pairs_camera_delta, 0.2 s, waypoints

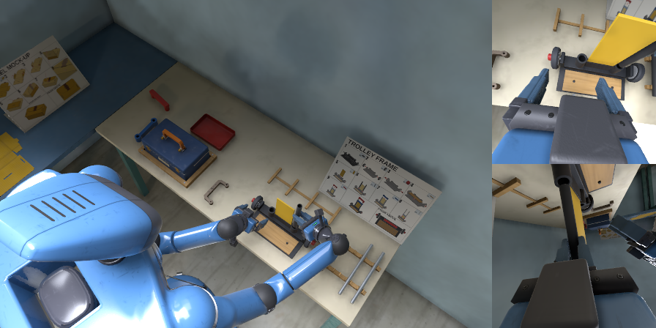R 207 205 1519, -50 -33 80, -81 51 -30, 18. L 36 206 1566, 45 -11 89, 78 53 -33, 93. Base. Camera 1593, -1 -52 -85

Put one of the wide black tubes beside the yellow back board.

R: position x=+0 y=+0 z=-1 rotation rx=+0.1 ry=+0.0 rz=-0.1 grip=-18 | L: position x=+0 y=+0 z=+0 | base forward=+0 left=+0 turn_left=+0.0
